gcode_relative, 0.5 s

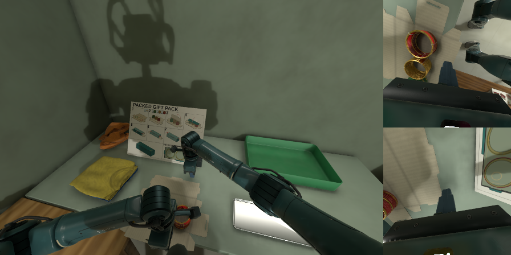R 545 -45 36, 2 -3 -100, 96 -26 3, 0. L 305 49 68, 6 -4 -100, -98 20 -7, 0. Base. Head -5 34. Camera 117 -7 597, 82 -7 -57, -8 -100 0

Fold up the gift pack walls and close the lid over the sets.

T1 G91 G1 X0.0 Y0.0 Z0.0 A0.0 B0.0 C0.0 S0.5
T2 G91 G1 X-27.4 Y-4.5 Z-25.3 A3.1 B2.1 C-2.8 S0.0
